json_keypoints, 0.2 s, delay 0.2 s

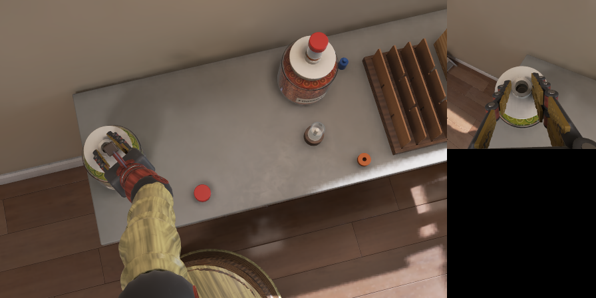R 503 -22 208, 69 16 -71, 23 -97 1, 39. Camera 96 -102 1486, 21 -12 -97, -49 -87 0
{"arm": {"points": [420.3, -40.9, 292.7, 496.0, 7.1, 207.6, 509.8, -50.7, 208.0]}}

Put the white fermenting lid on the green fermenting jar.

{"arm": {"points": [420.3, -40.0, 288.0, 496.5, 3.1, 202.1, 508.3, -46.3, 202.8]}}
